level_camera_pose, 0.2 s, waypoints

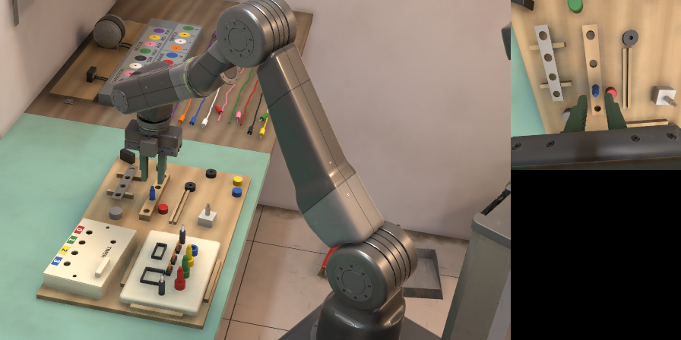R -133 1019 1462, 0 100 0, 98 0 -18, 24. Base. Camera 1107, 5 56 83, 100 -8 0
R467755616500600500598500482024 B500500500

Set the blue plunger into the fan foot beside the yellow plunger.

R467761616
